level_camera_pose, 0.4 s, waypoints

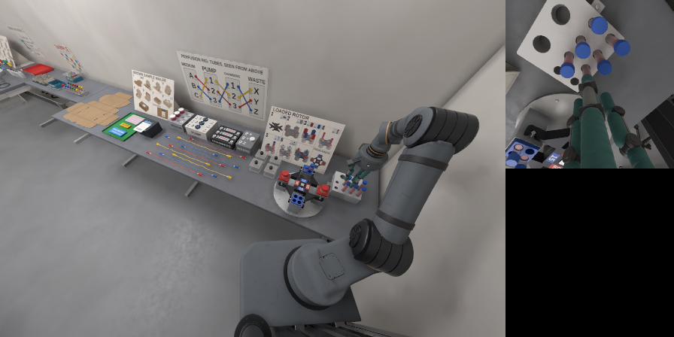R 479 682 454, 0 100 0, 83 0 -56, 29. Base. Camera 1632, 0 79 61, 100 0 0
R620671364500600500583500444029 B500500500

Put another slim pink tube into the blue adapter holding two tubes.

R620676364500600499584500445014 B499500500
